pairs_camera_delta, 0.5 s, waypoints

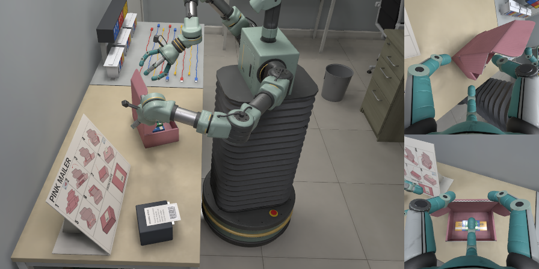R -224 -262 1555, -78 61 14, -4 -27 96, 69, tips 0 -42 146, 37 21 147, -37 21 146. L -219 -71 1452, -28 8 96, -21 -98 2, 85, tips 0 50 147, 44 -26 147, -44 -25 147. Base. Camera 1105, 3 -77 -64

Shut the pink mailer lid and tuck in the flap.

R: position x=-58 y=-28 z=-38 rotation rx=-0.3 ry=-0.3 rz=+0.5 grip=+1 thumb thumb_x=+0 thumb_y=+0 thumb_z=+0 index index_x=+1 index_y=+0 index_z=+0 middle middle_x=+0 middle_y=+0 middle_z=+0 | L: position x=-1 y=+1 z=+1 rotation rx=+0.0 ry=-0.3 rz=-0.9 grip=+1 thumb thumb_x=+0 thumb_y=+0 thumb_z=+0 index index_x=+0 index_y=+0 index_z=+0 middle middle_x=+0 middle_y=+0 middle_z=+0 | base forward=+0 left=+0 turn_left=+0.0
